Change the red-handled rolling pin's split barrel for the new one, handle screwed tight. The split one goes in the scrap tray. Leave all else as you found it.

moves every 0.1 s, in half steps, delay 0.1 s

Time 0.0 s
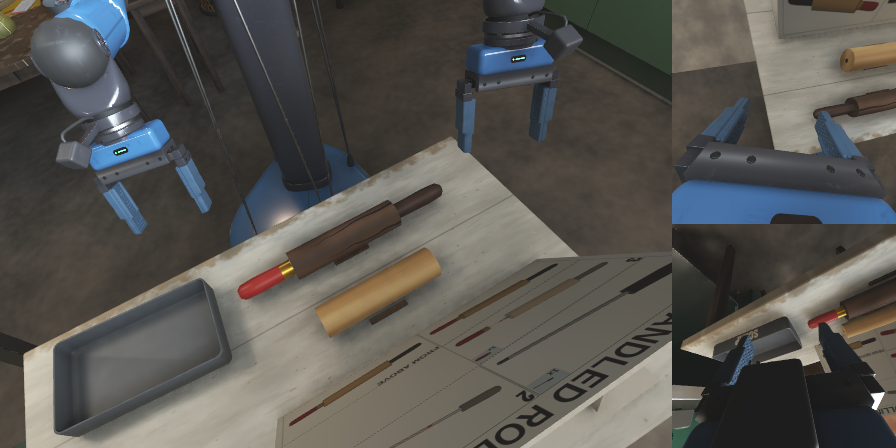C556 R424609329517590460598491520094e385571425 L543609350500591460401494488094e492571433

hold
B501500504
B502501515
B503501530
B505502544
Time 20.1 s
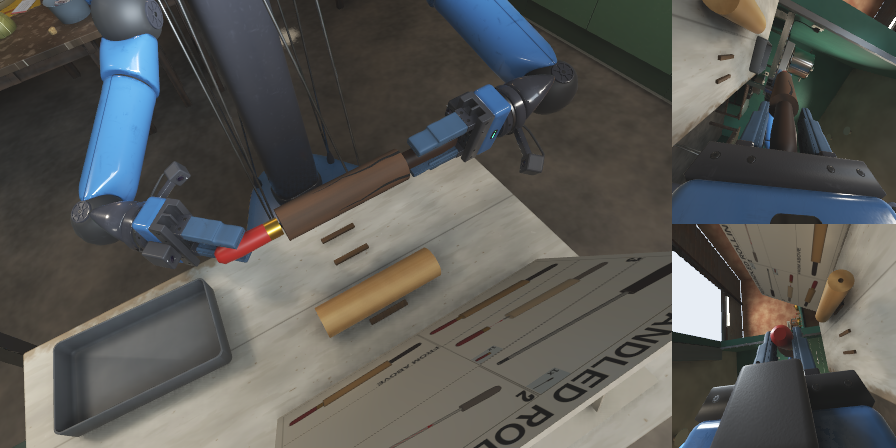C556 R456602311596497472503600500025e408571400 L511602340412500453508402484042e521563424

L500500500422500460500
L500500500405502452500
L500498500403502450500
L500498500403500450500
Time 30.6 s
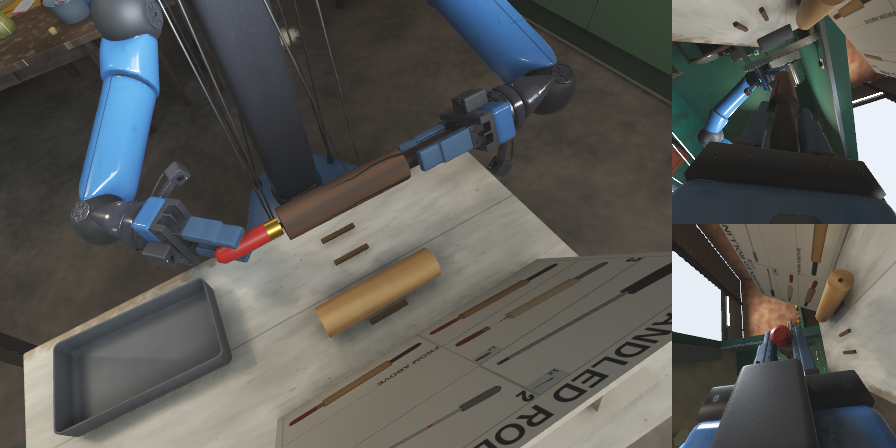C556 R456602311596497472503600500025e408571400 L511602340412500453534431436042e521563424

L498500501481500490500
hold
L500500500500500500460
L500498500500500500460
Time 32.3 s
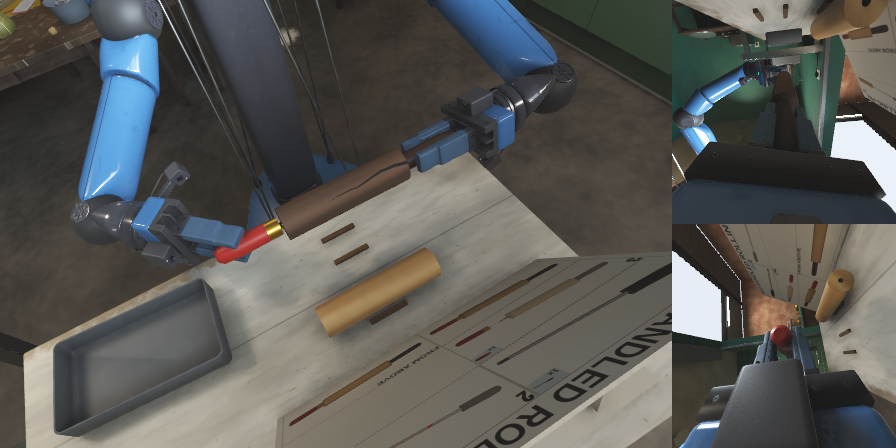C556 R456602311596497472503600500025e408571400 L511602340411501454546492412026e521563424

L500500500597498550500
L500500500597498550500
L498500501597498550500
L500498500597498550500
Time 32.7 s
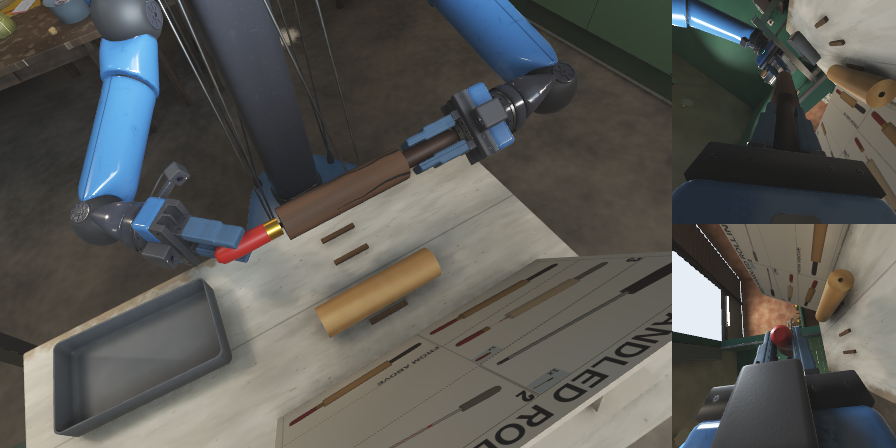C556 R456602311596497472503600500025e408571400 L511602340411500454534568435026e521563424

L500500500597498550500
L499500498597498550500
L497500499597498550500
L497500499599498549500
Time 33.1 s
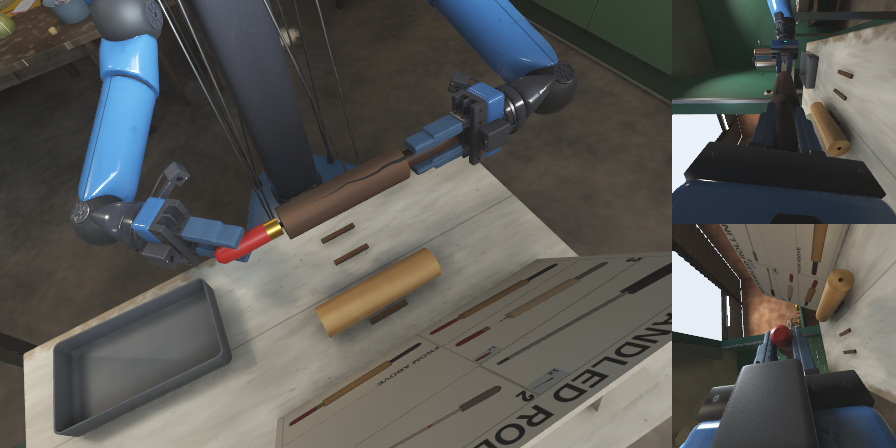C556 R456602311596497472503600500025e408571400 L511602340411500454499600501026e521562423

L500500500599498549500
L500500500597498550500
L498500501596500548500
L497500499599500549500
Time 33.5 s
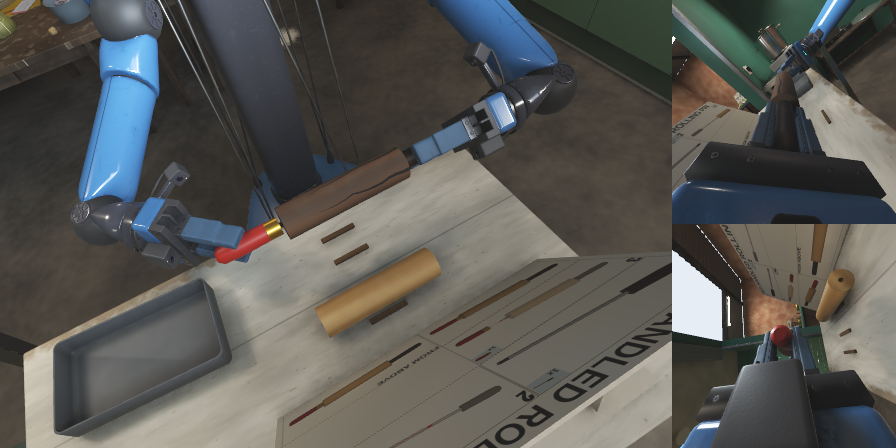C556 R456602311596497472504600500025e408571400 L511602340411500454465566567026e521562423

L498500501599500549500
L498500501598500547500
L498500501596500548500
L498500501597500550500
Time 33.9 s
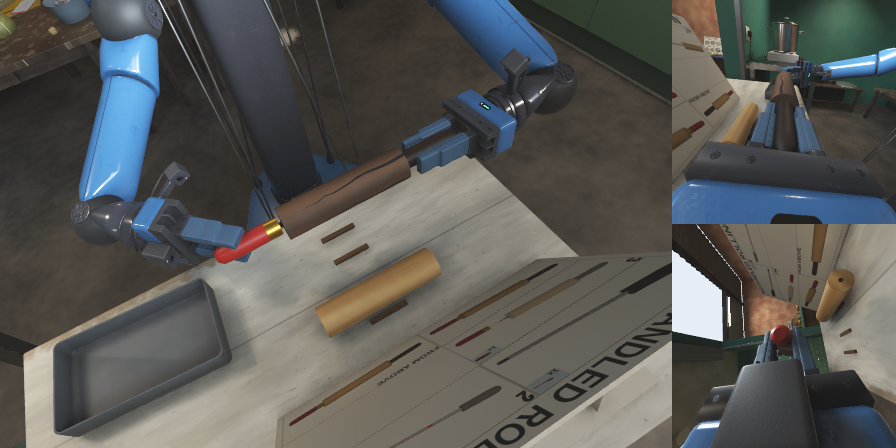C556 R456602311596497472504600501025e408571400 L511602340411500454454488588026e521563424

L498500501599500549500
R501498502 L498500501599500549500
L498500501597500550500
L497498499597500550500
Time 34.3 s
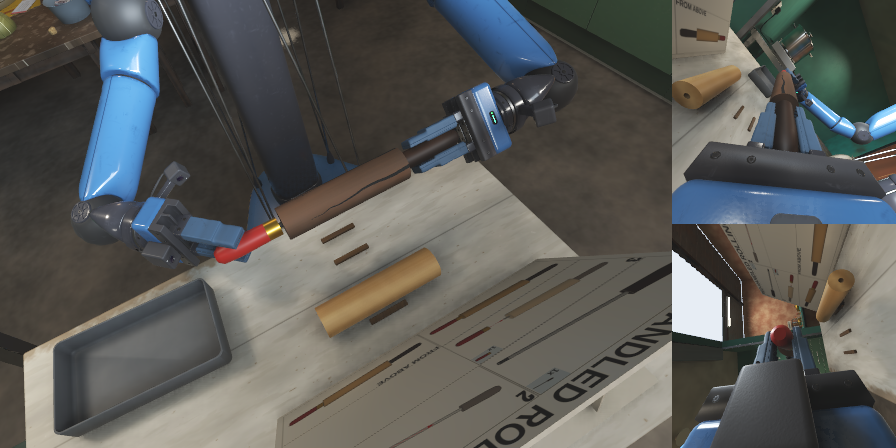C556 R456602311596497471504600500025e408571400 L511602340412500453473418551026e521563424

L497498499597500550500
L498500501591500545500
R498500501 L498500501557500529500
R495504498
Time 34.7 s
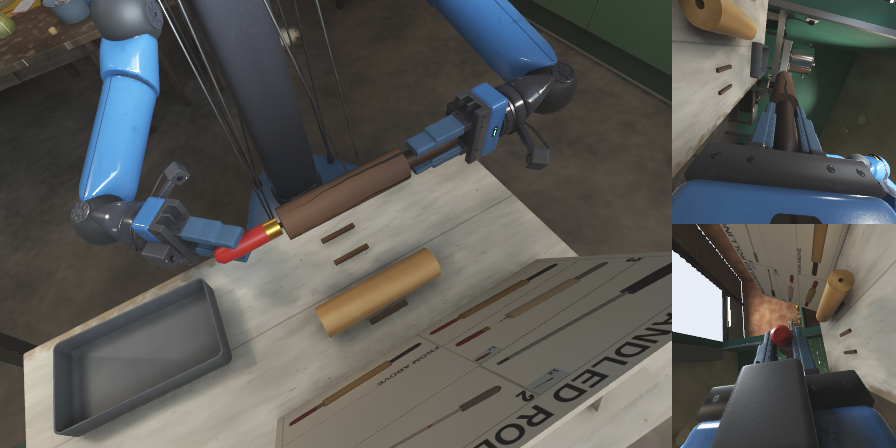C556 R456602311596496472504600501025e408571400 L511602340411500453507401486026e521563424

R492508497500500500500 L499498498503500501500
R492508497499500503500
R495504498
hold
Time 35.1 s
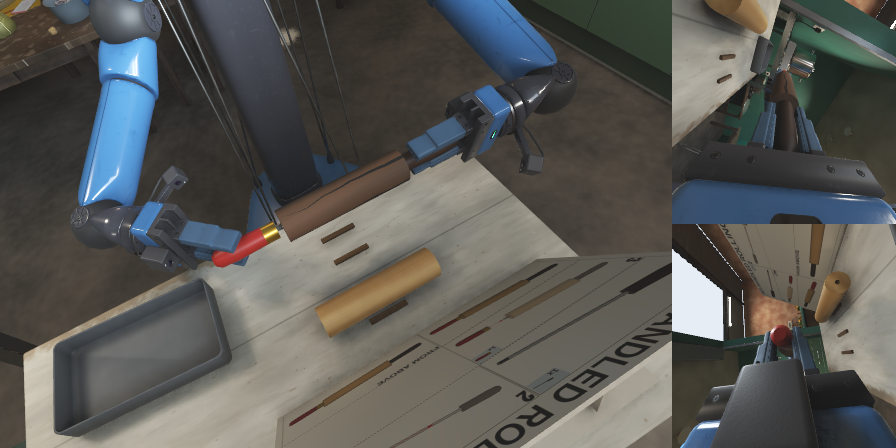C556 R454603310596496472504600500025e407571398 L511602340411502454508402482026e521563424

hold
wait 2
L501494502
L499492503
L499494503
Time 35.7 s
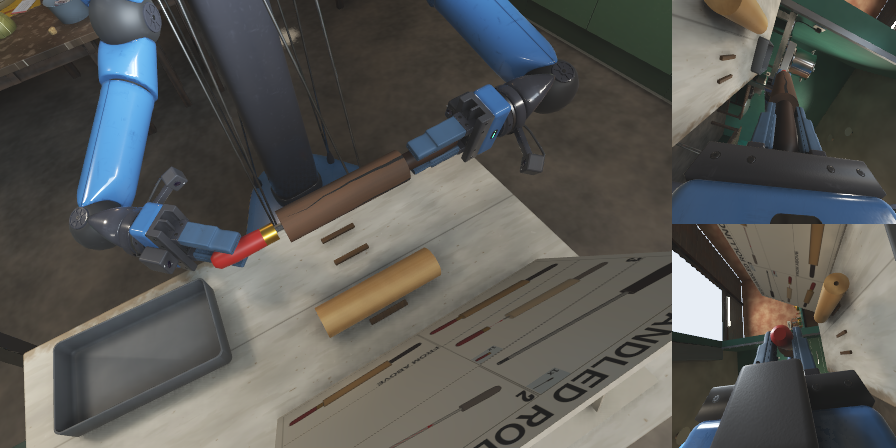C556 R454603310596496472504600500025e407571398 L511602340411502454507402482026e521563424

hold
hold
R492500497
R484502493
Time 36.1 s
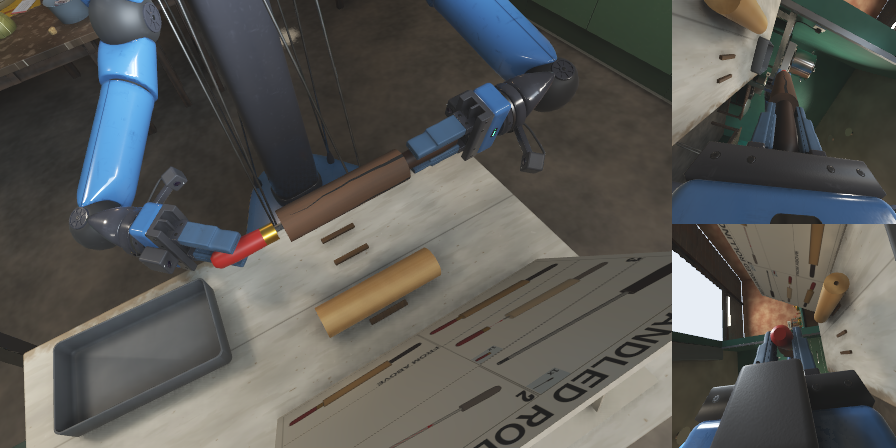C556 R454603310596496472504600500025e407571398 L511602340412502453507402482026e521563424

R484504491506500504500
R486508493513500506500
R493516499522500511500
R500522504527500515500
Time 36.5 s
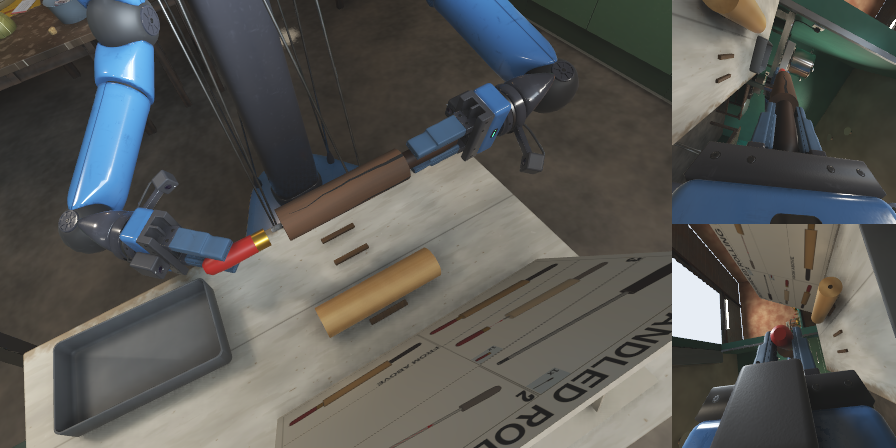C556 R451605308596502472500600507025e407571397 L511602340411501453508402483026e521563424

R502524506530500516500
R504524505531500518500
R504522505531500518500
R502522506531500518500
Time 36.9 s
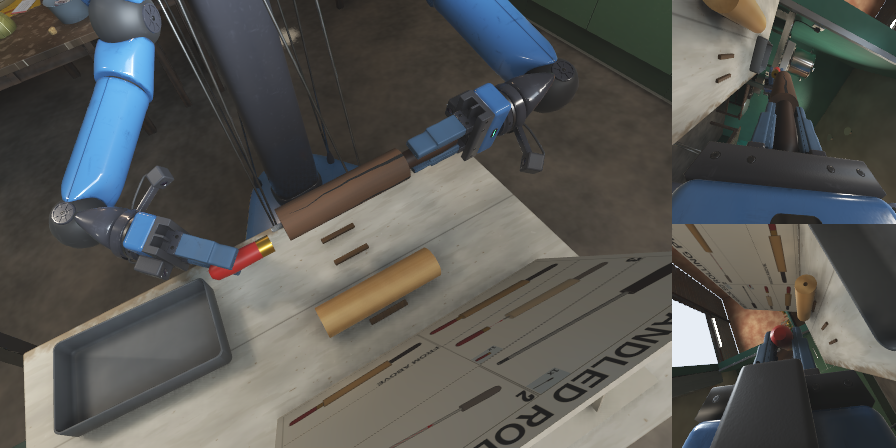C556 R452611309594521475487595530025e407571398 L511602340411501454508402483026e521563424

R503524507531498518500
R506522509530498516500
R506520509530500516500
R506520509531500518500
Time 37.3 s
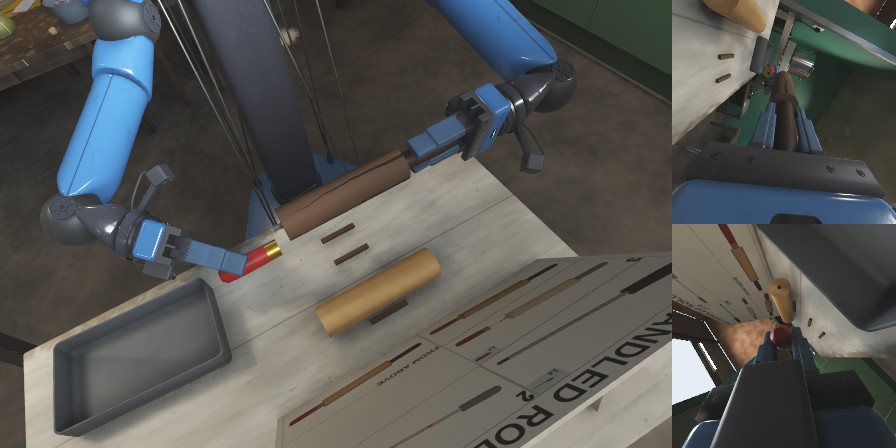C556 R452616311591538482475582551025e407571397 L511602340411501454508402482026e521563424

R508518510531500518500
R509518512530500516500
R510518513532500515500
R510518513532498515500
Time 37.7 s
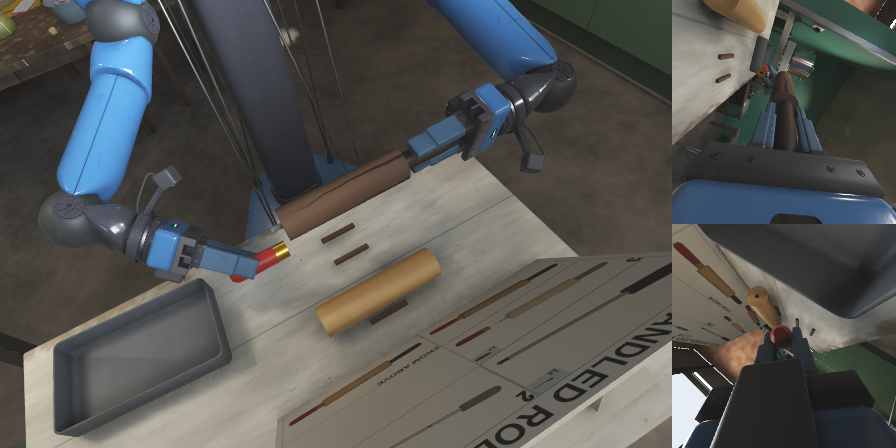C556 R454620313584553493465564569025e407571394 L511602340411501454508402482026e521563424

R510516513530498516500
R510516515531500518500
R512514515531500518500
R512514515532498515500
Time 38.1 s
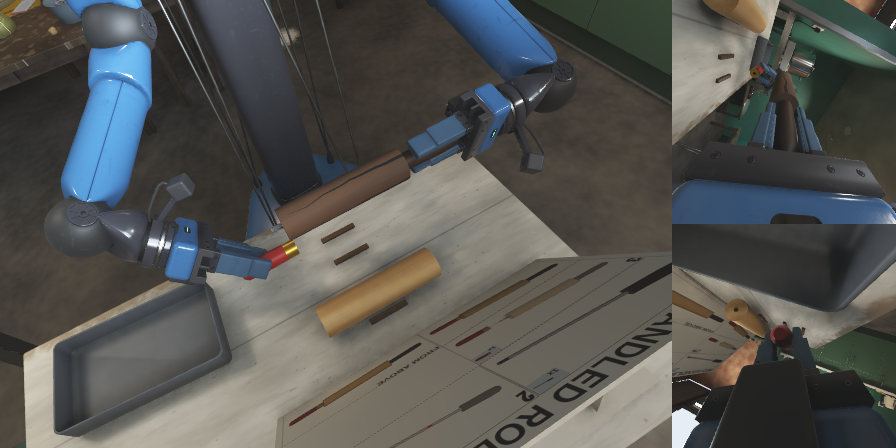C556 R456624315578563506459544580025e408571391 L511602340411501454508402482026e521563424

R510514513532500515500
R510514513531500518500
R510514513528500517500
R510516513527500513500
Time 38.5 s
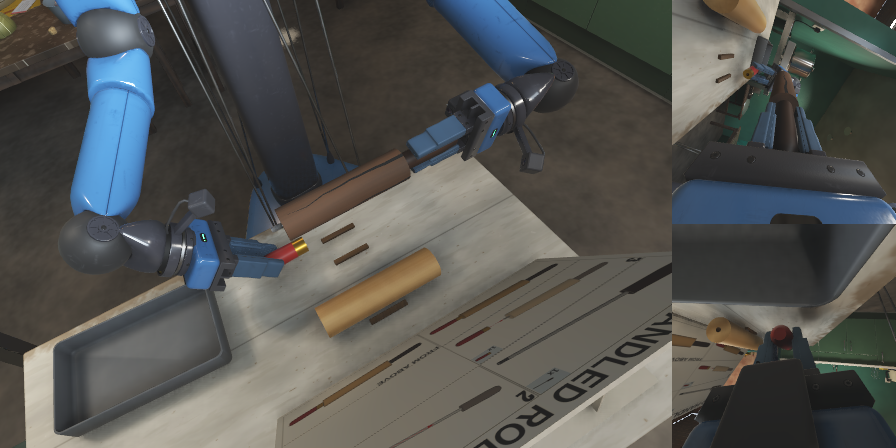C556 R459628319568569524454514588025e409570382 L511602340411501453508402482026e521563424

R506516510519498510500
R502516506511498506500
R501514504
R500512500500500500521
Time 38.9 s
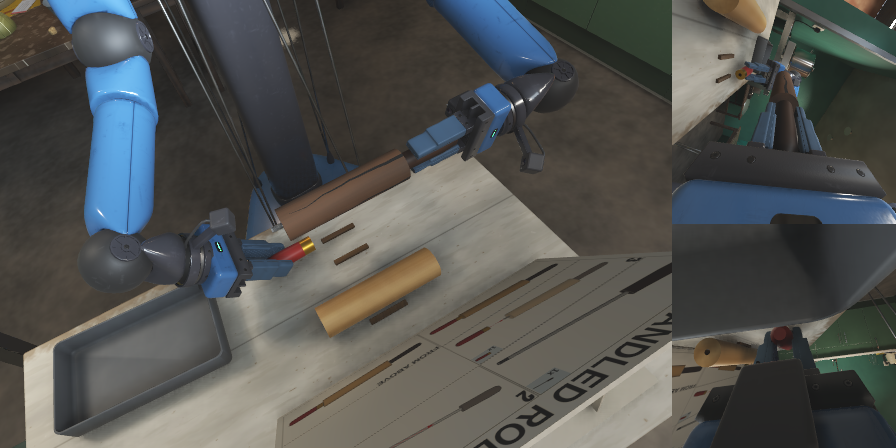C556 R460632321563570533453500588025e411569377 L511602340411501454508402482026e521563424

R498508501
R498502501500502500500
hold
hold
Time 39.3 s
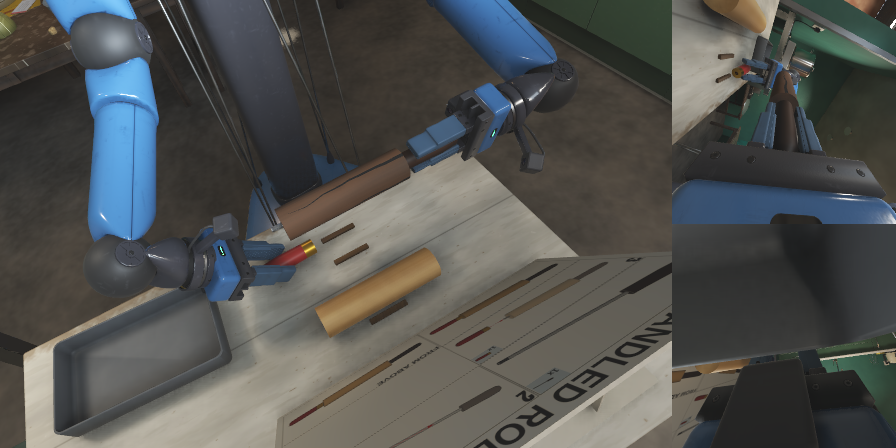C556 R460633320563570533454500589046e411568377 L511602340411501453508402482026e521563424

hold
hold
hold
hold
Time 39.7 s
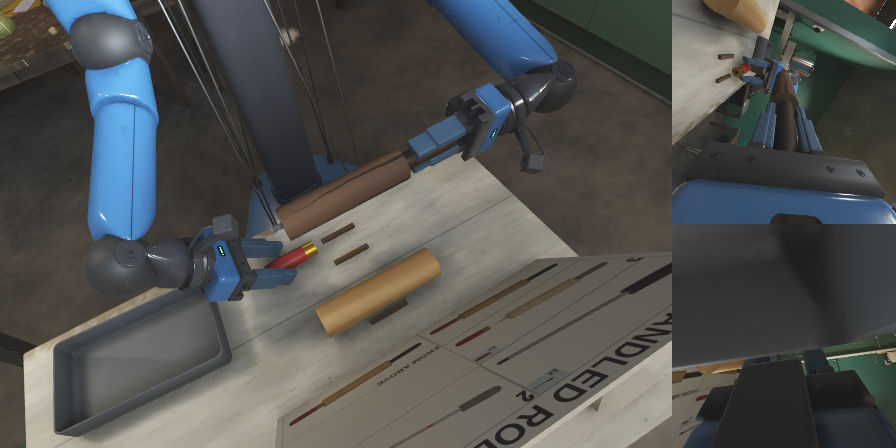C556 R460633320563570533454500589046e411569377 L511602340411501454508402482026e521563424

R496480501
R490456497498500501507
R486432486490500497500
R485416478484500493517
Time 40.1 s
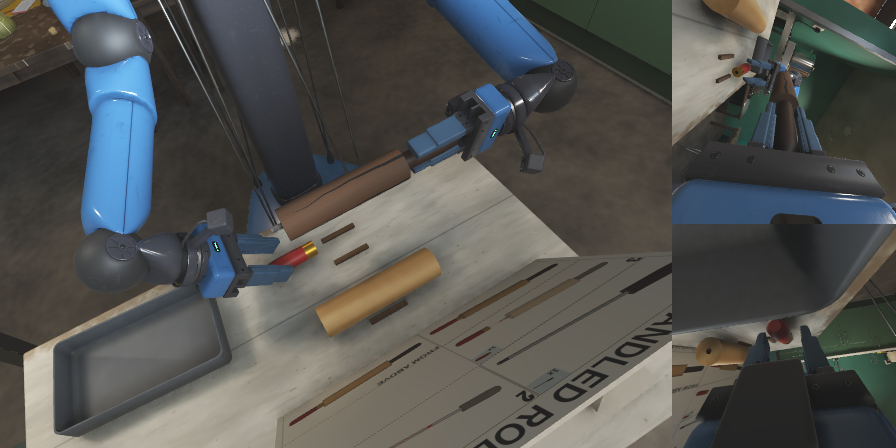C556 R459627320563571532454501589046e410569379 L511602340411501454508402482026e521563424

R484408472480500493500
R486408471476500493509
R500416478476500493500
R519432493482500492500
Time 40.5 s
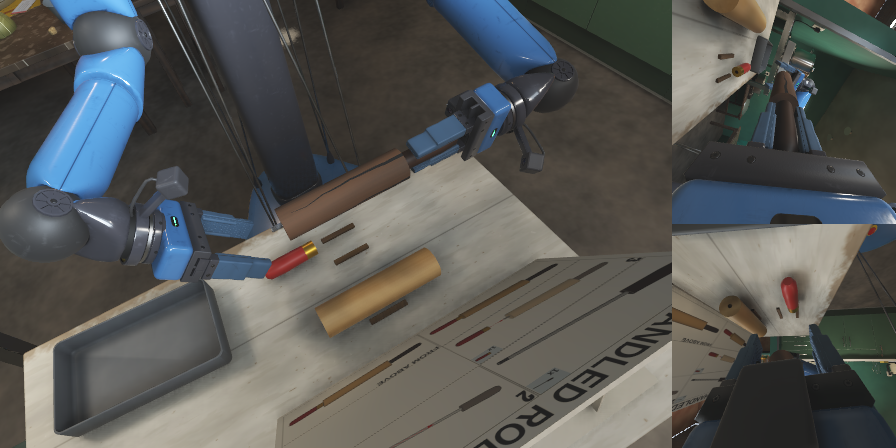C556 R456607314567572519455519587069e409570382 L511602340411501454508402482026e521563424

R548458513490500496500
R573482533
R587492545
R589498546499500498500
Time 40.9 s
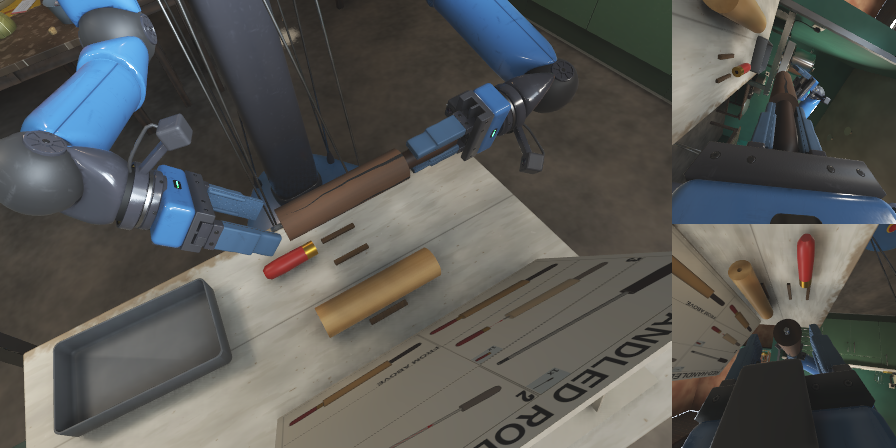C556 R466599317569571515455525586069e410570386 L511602340411501454508402482026e521563424

R582506543
R571516538
R554520528
R538518519
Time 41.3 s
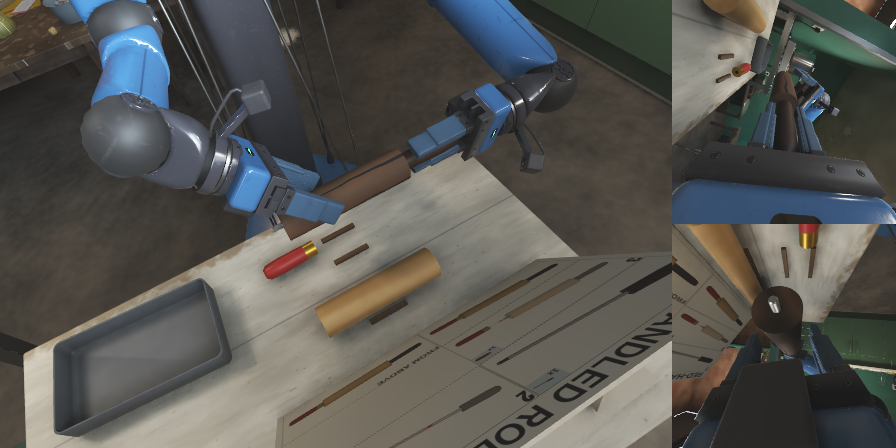C556 R485601327569571514455526586069e411571390 L511602340411501454508402482026e521563424

R520512512
R506506504
R501502502
hold
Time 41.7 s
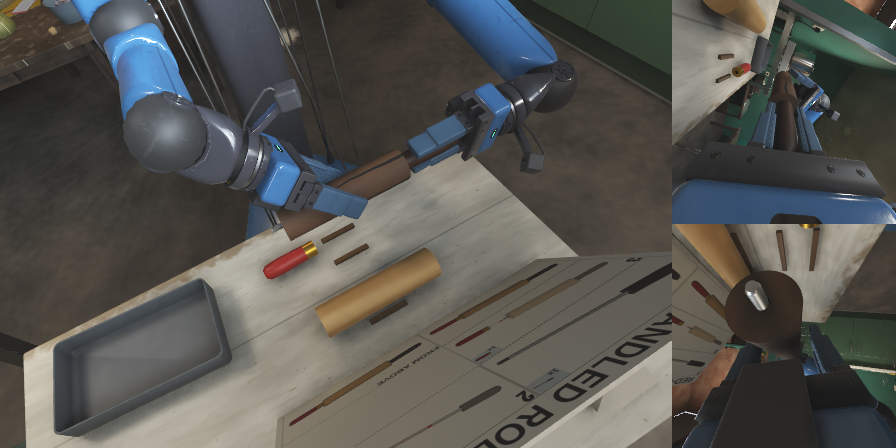C556 R489604329569571514456526586069e411571391 L511602340411501454508402482026e521563424

hold
hold
R500494500500500500489
R500492500500500500460
R500494500500500500460
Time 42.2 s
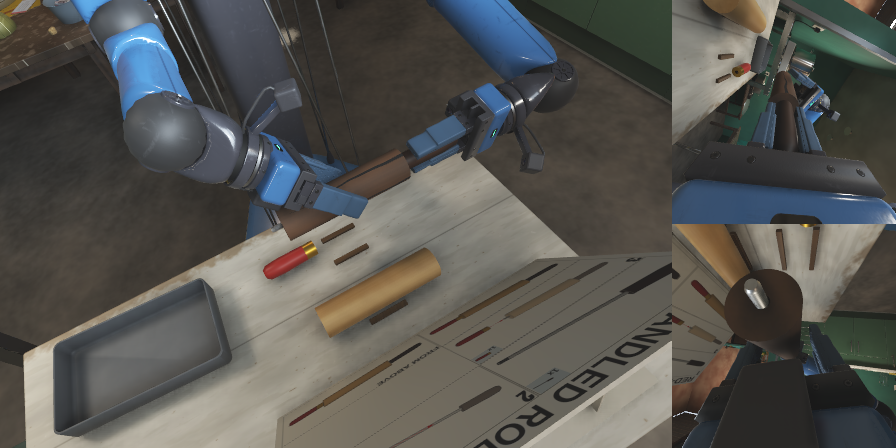C556 R489603329569571514456526586061e411571391 L511602340411501454508402482026e521563424

R500496500500500500460
R500498500500500500460
R500498500500500500490
R501498502500500500490
R501498502500500500490
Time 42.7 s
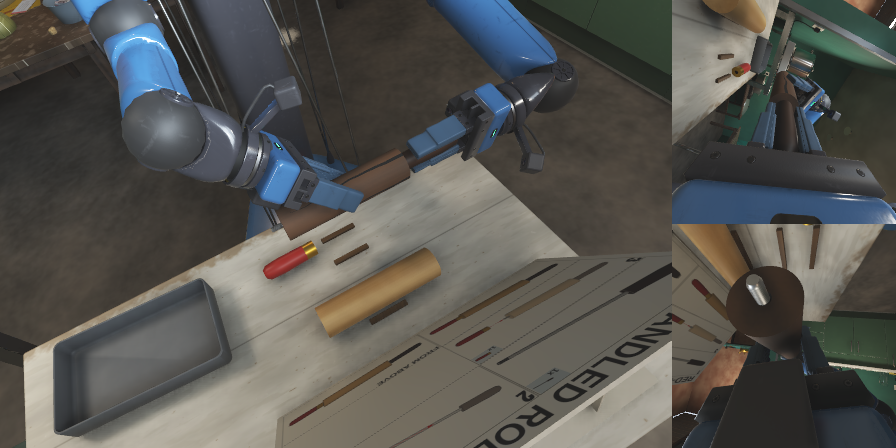C556 R489603329569571514456526586045e411571390 L511602340411501453508402483026e521563424

hold
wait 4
R482500492 L509498505
R463500482 L520498512501500502500
R448500473 L527496515
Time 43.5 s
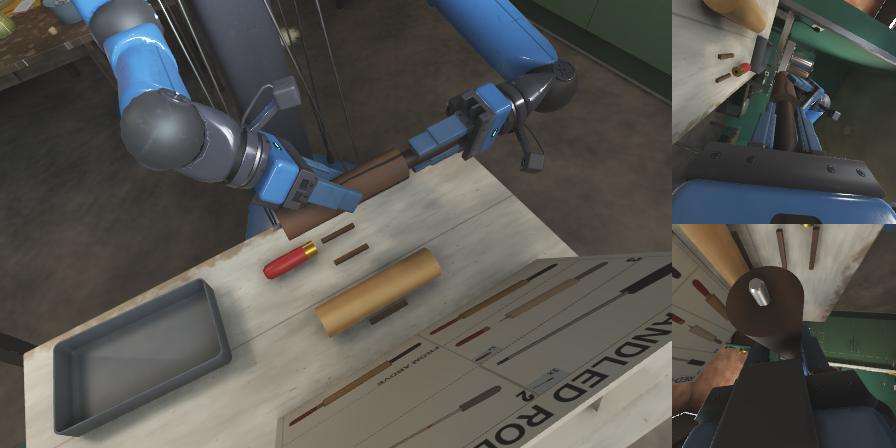C556 R486603328569571514456526586045e410571390 L512602341411501454508402482026e522563424

R441500470 L533496517501500502500
R436500469 L535496518503500503500
R436500469 L535498518
R437500467 L535498518501500504500
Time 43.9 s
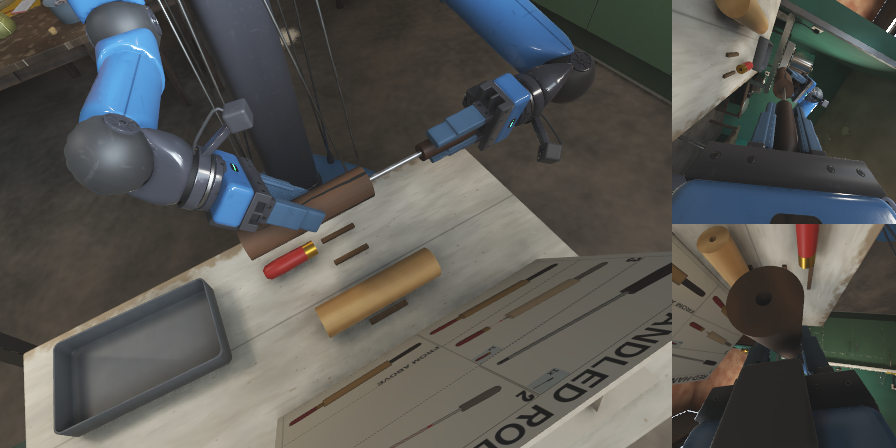C556 R473603321569571515456526586045e410570388 L519601345411501453509402480026e526562424

R437500467 L533498517503500503500
R436500469 L524496512
R435502468 L514498507
R431508463501502502500 L504498505
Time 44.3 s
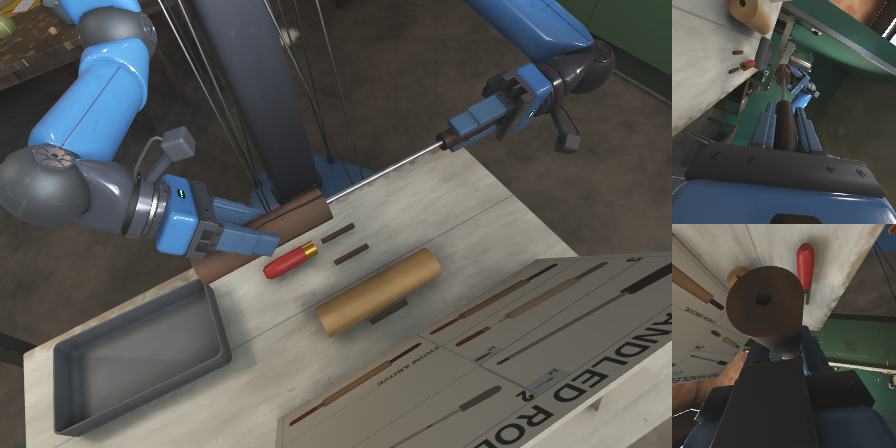C556 R459603313569571515456526586045e409570383 L526601348412501453510403479026e529560424

R425512459503502503500
R418516457506502504500
R414520452506504504500
R416522452506504504500
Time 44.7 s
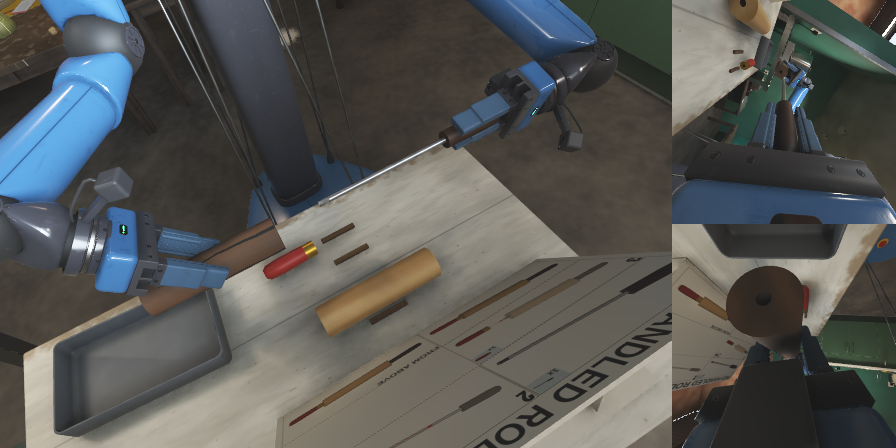C556 R442606304568571516457522587045e406568373 L526601348411501453511403479026e529560424

R416522452507504506500
R414522452505504507500
R417520453504504505500
R431518461504502505500
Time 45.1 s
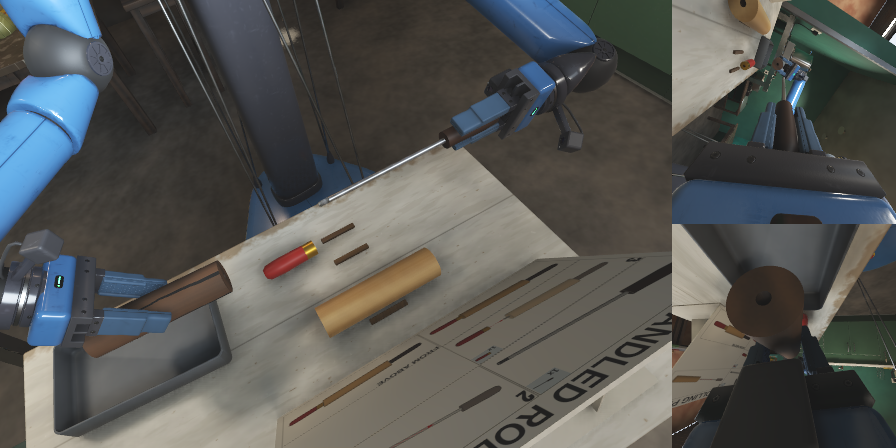C556 R424612293567573517459517589045e399563360 L526601348412501453511403479026e529560424

R445514470504502505500
R469506482
R488500492
hold
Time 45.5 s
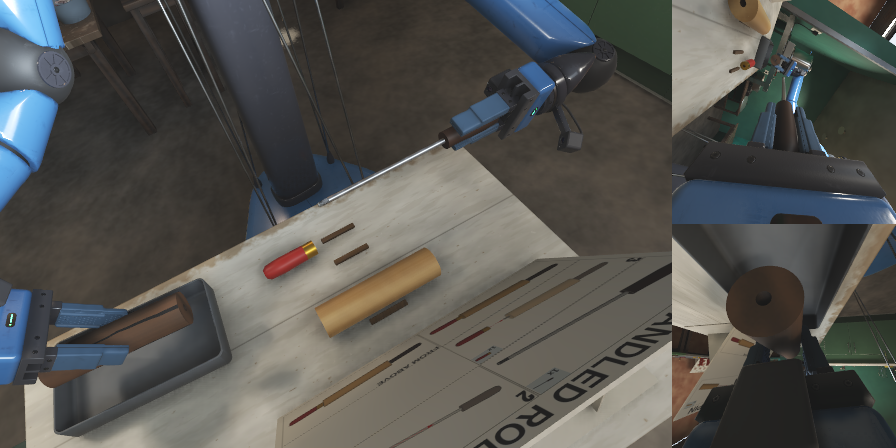C556 R414614287565574518459514590045e396559353 L526601348411501453510403479026e529560424

R501498502
hold
hold
hold
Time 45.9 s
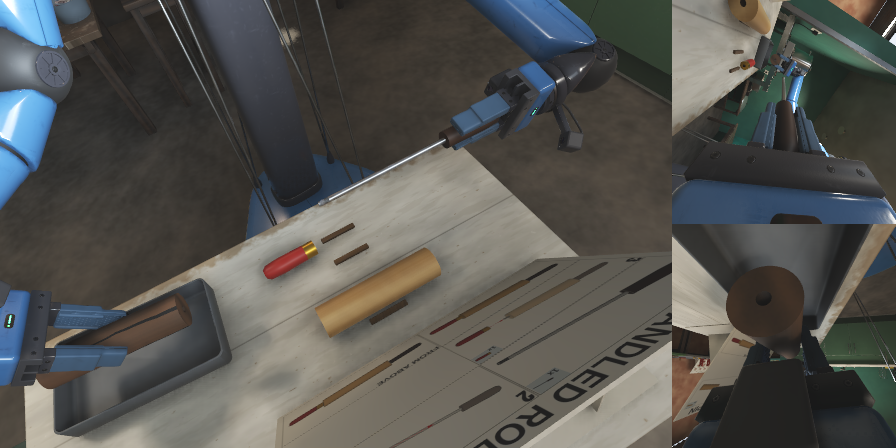C556 R414614287565574518459514590045e396559353 L526601348411501453511403479026e529560424

hold
L501500502
L501502502
hold
hold
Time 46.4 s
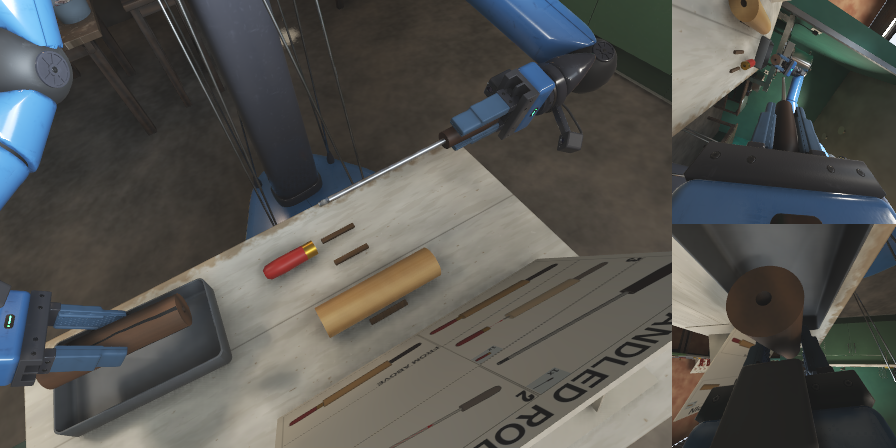C556 R414614287565574518459514590045e396559353 L526602348411501453511403479026e529560424

L500498500
hold
R498506501
R498520501
R498534501
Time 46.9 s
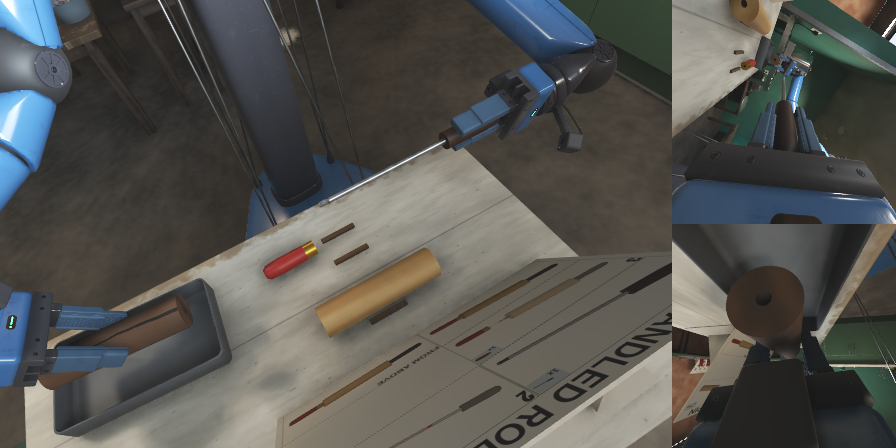C556 R414617287565574518459514590045e396559353 L526602348411501453511403479026e529560424

R496546501
R496546501500500500500
R498536501
R500524500
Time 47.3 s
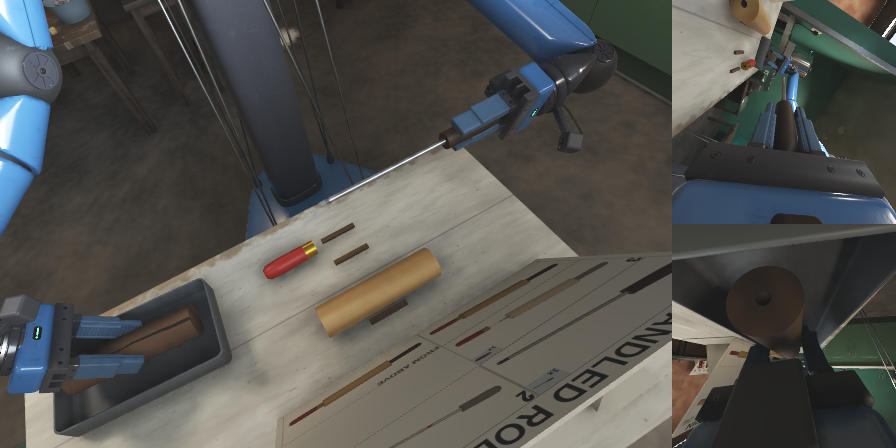C556 R413626287565573518459514590045e394557350 L526602348411501453510403479026e529560424

R501514502
R501508502500500500519
hold
hold
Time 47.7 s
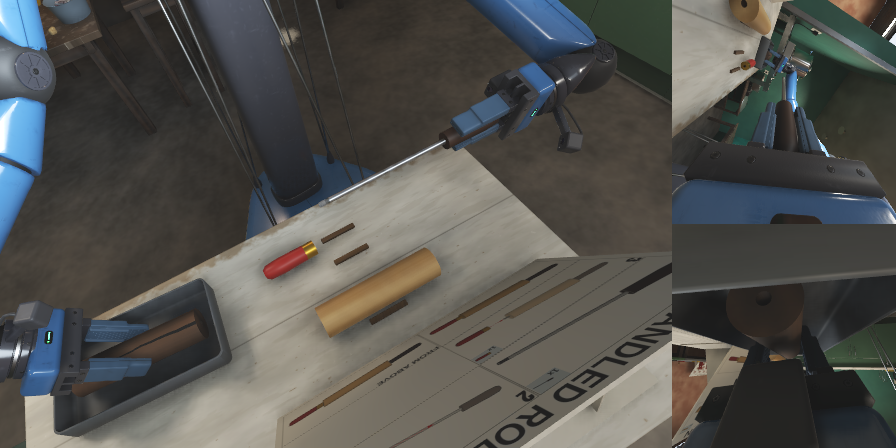C556 R413629287565574518459514590045e394556349 L526602348411501453511403479026e529560424

hold
hold
hold
hold
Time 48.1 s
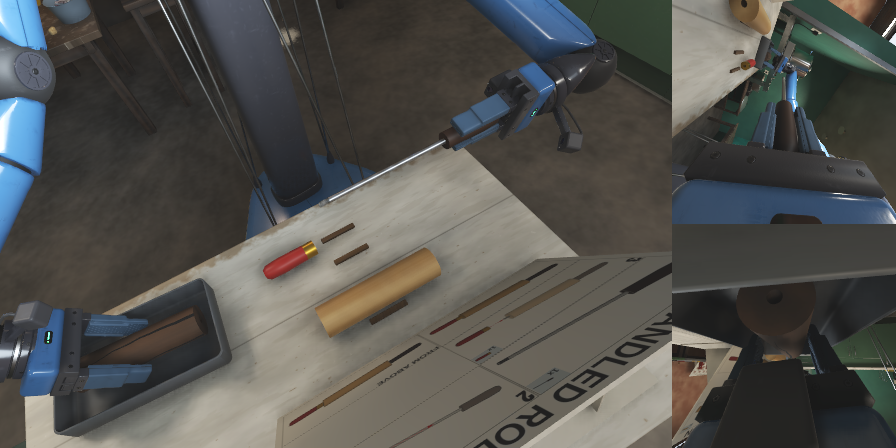C556 R413629287565574518459514590064e394556349 L526602348411501453511403479026e529560424

hold
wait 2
R500476500
R500452500
R505438502
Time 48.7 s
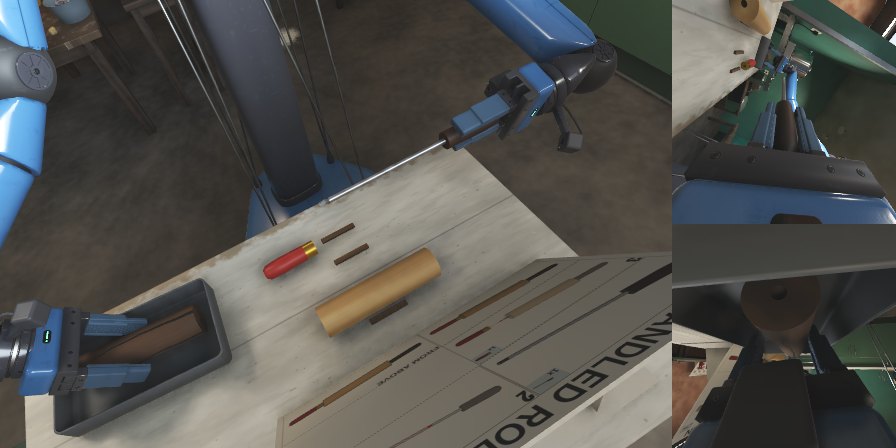C556 R413625287565574518459514590064e395557351 L526602348411501453511403479026e529560424

R515434505502500499500
R540454510504498499500
R570480513504498499500
R589496518506498498500
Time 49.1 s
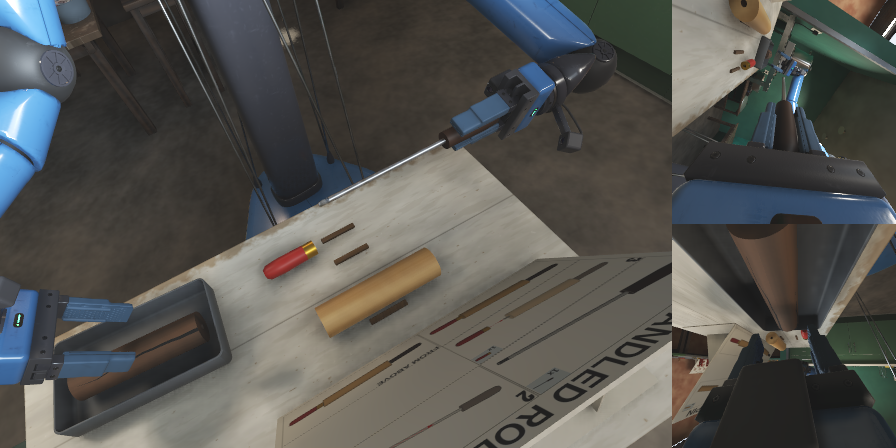C556 R420614289565573519459513590064e399560355 L526601349411501453511403479026e529560424

R596502520507498497503
R597504522506498498500
R596504520506498498500
R596506520506498498500
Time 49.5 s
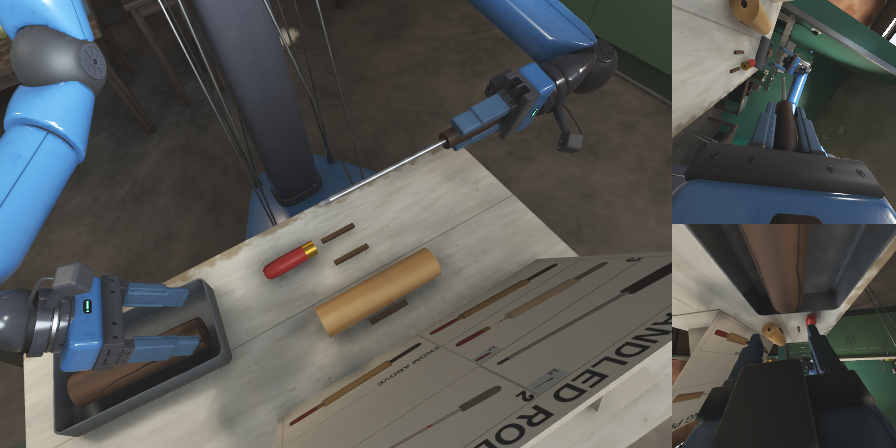C556 R441615293565572524457509590067e407563359 L526602348411501453511403479026e529560424

R597504517506498498500
R598504519506498498500
R596504520506498498500
R596504520506498498500
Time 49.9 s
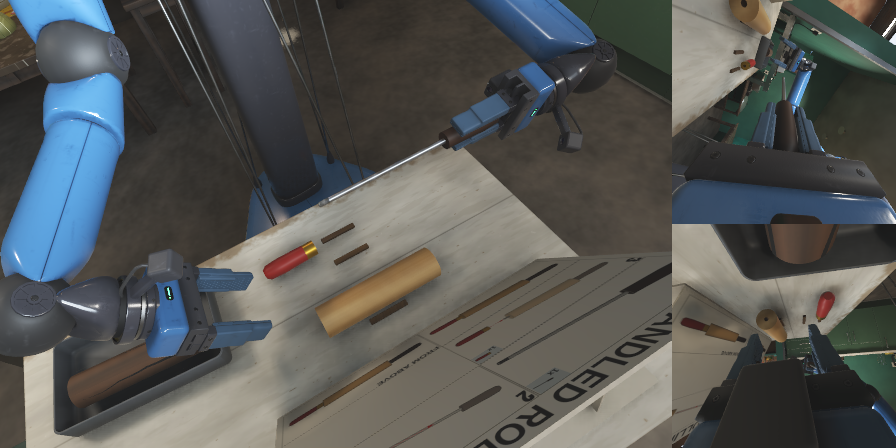C556 R463616298566570528456505590067e414562359 L526602348411501453511403479026e529560424

R595504518506498498503
R595504518506498498500
R594504519506498498500
R579502516
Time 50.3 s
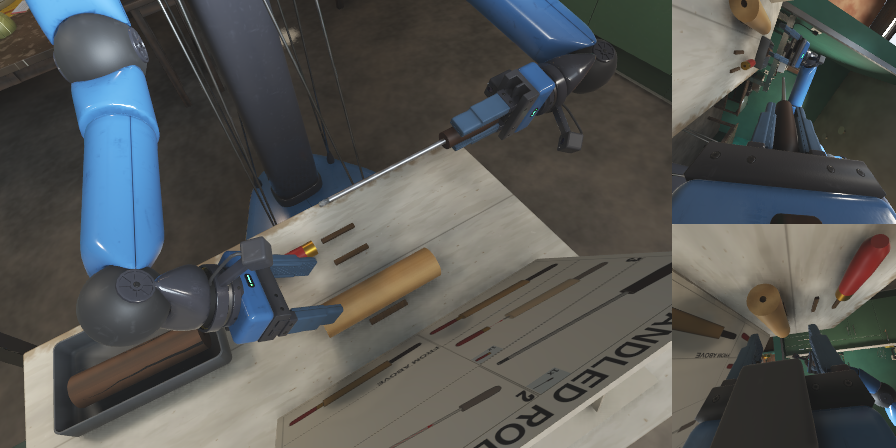C556 R484617302566568533454502589068e422560357 L526602348411501453511403479026e529560424

R561502512502500499500
R535500506502500499500
R512500502
hold
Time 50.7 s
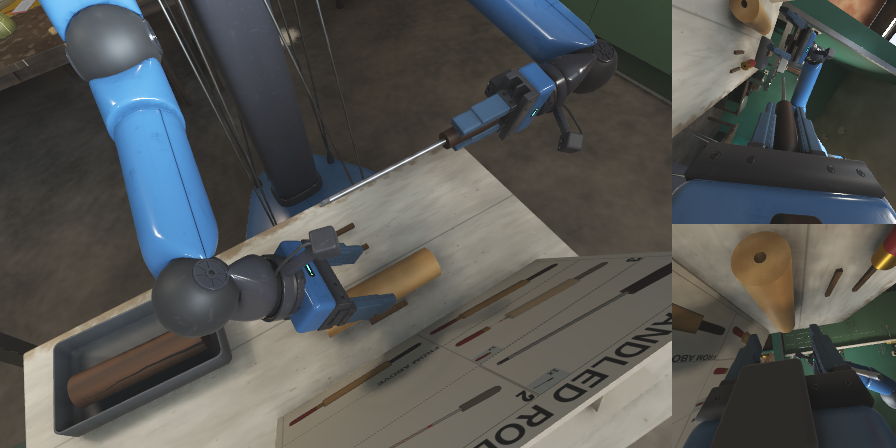C556 R495618304566567534454500589070e426559355 L526602348411501453511403479026e529560424

hold
hold
hold
R510514504500500500495
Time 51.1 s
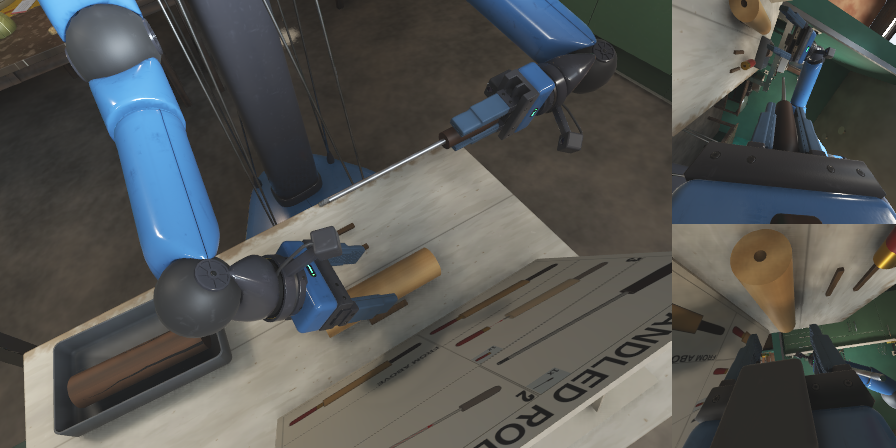C556 R495618304566567534454500589070e425559355 L526602348411501453511403479026e529560424

R518530508501500502494
R514540507
R506542504500500500500
R503536501
